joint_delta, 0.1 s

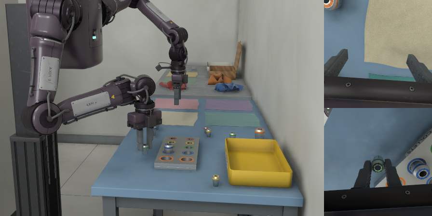R joints -6 18 -46 119 33 -104 62, 310 -68 52, 0 0 -100, 72 69 0, 25. L joints -43 113 10 109 -52 5 122, 382 419 112, 0 0 -100, 0 100 0, 110. Torso joints 845. Base. Camera 516 -1341 493, -11 97 -23, 99 12 0

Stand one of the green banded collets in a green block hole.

R556466454466488475549491 L499500500499501501499500 B500500500
